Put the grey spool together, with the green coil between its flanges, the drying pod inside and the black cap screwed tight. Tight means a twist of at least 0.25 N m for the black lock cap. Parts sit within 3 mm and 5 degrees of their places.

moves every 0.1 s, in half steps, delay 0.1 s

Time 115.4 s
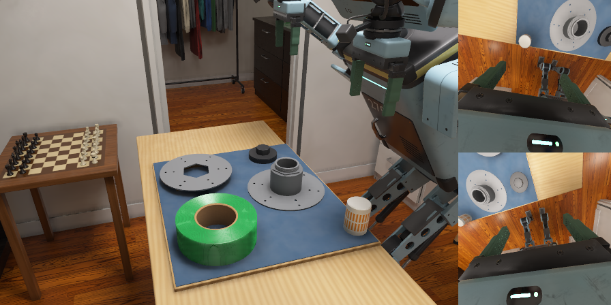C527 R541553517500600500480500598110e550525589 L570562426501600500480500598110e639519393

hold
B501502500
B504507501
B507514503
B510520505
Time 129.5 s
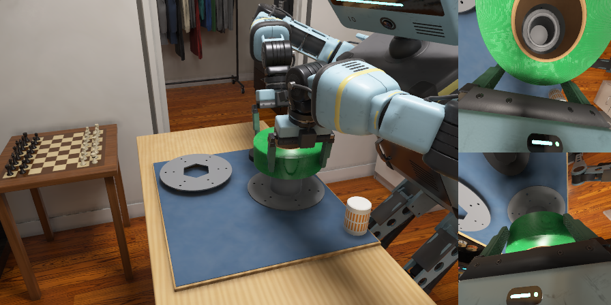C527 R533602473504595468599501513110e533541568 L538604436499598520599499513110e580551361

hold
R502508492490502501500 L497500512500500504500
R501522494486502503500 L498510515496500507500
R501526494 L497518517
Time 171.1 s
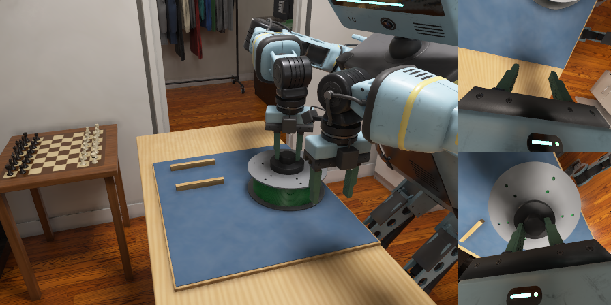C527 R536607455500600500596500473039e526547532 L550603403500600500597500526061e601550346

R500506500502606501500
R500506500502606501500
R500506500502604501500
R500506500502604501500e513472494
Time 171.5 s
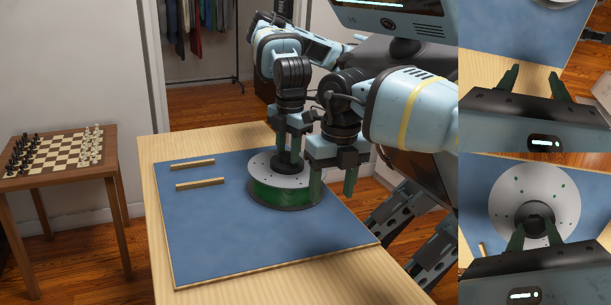C527 R536607455500600500549500413039e528542531 L550603403500600500597500526061e601550346

R500506500502606501500
R500506500502606501500
R499506502502604501500
R499506502503594499500
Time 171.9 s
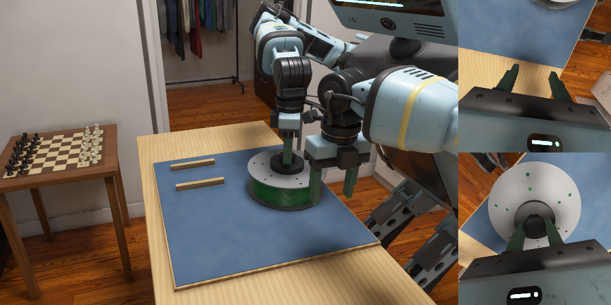C527 R536607455500600499472499404039e531536531 L550603403500600500597500526061e601550346

R499506502503580499500e516474489
R499506502503564499500
R499506502503548499500
R499506502503534499500
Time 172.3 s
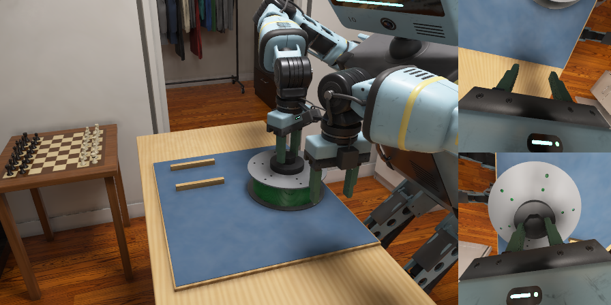C527 R536607455500600499422499438039e534531530 L550603403500600500597500526061e601550346

R499506502503524499500
R499506502503518499500
hold
hold
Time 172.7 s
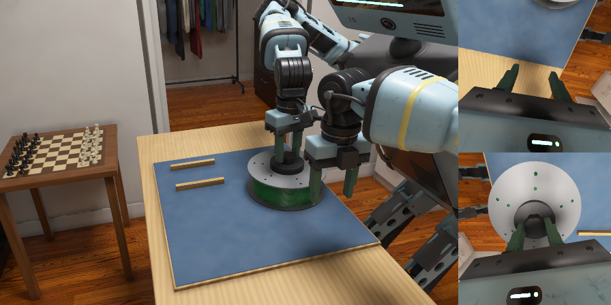C527 R536607455499600499412499453039e535529529 L550603403500600500597500526061e601550346

R500500500500500500500
hold
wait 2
R500500500500500500521
hold
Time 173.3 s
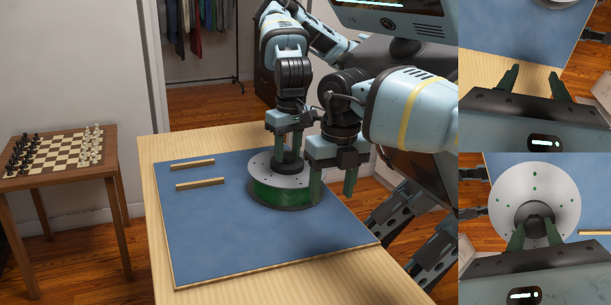C527 R536607455499600499411499454039e535529529 L550603403500600500597500526061e601550346

hold
hold
hold
R500494500
R499486502503502499500
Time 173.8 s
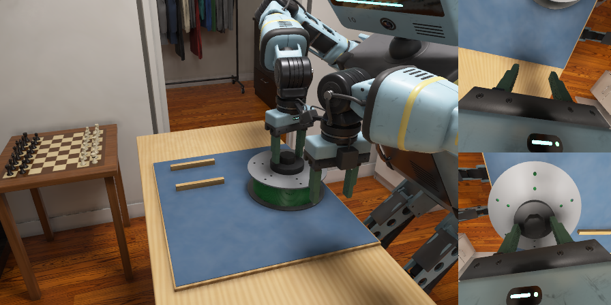C527 R536607455499600499411499454060e535529529 L550603403500600500597500526061e601550346

R498464503503504499500
R498444508
R492444533
R484456561e494500571
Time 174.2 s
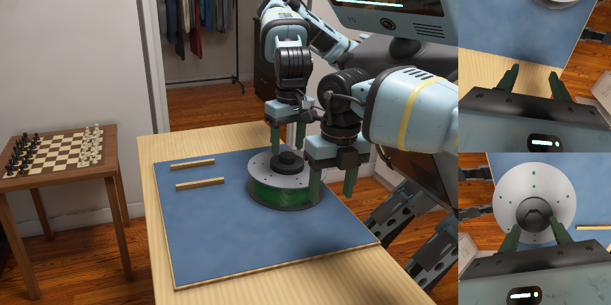C527 R535600456500600500411500455060e537526531 L550603402500600500597500526061e601550346

R479470581e488516589
R476482586e485530594
R477486580e491528584
R481488570e496526572
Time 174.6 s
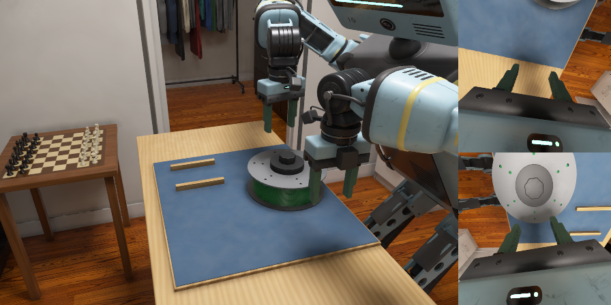C527 R531593472500600500410500455060e535529548 L550603403500600500597500526061e601550346

R488492551e497524552
R492496533e496520533
R495498516e498512515
hold
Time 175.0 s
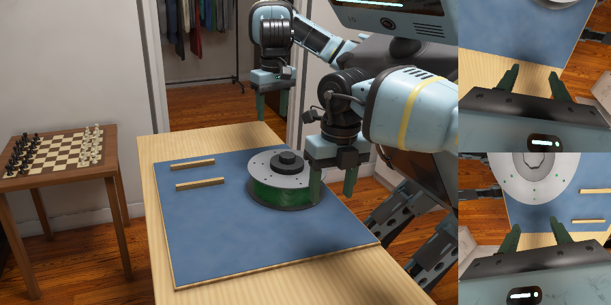C527 R528591484500600500411500455060e534534560 L550603403500600500597500526061e601550346

hold
hold
hold
hold
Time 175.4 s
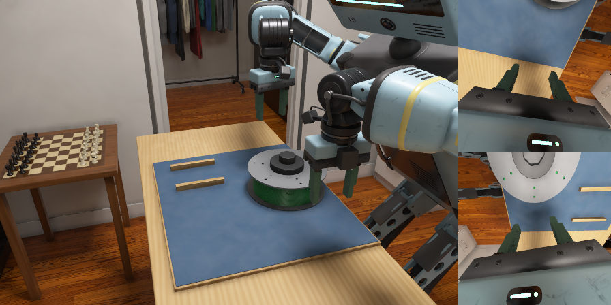C527 R528591484500600501410500455060e534534561 L550603402500600500597500526061e601550346

hold
hold
hold
hold
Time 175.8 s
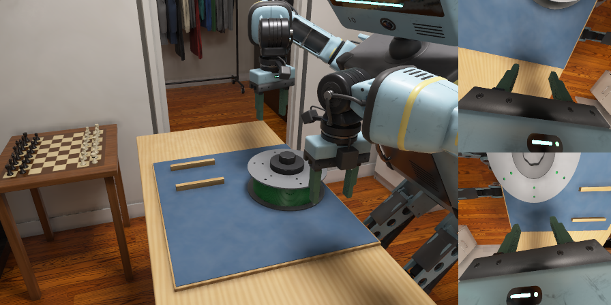C527 R528591484500600501410500455060e534534561 L550603403500600500597500526061e601550346

hold
hold
hold
hold
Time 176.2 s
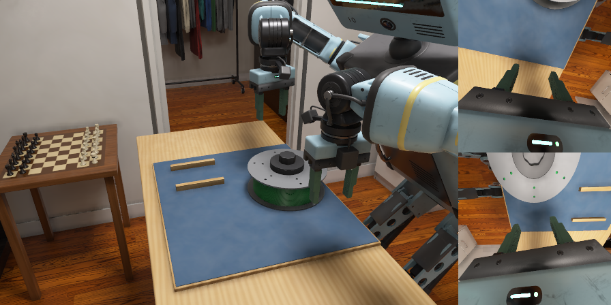C527 R528591484500600501410500455060e534534561 L550603403500600500597500526061e601550346

done
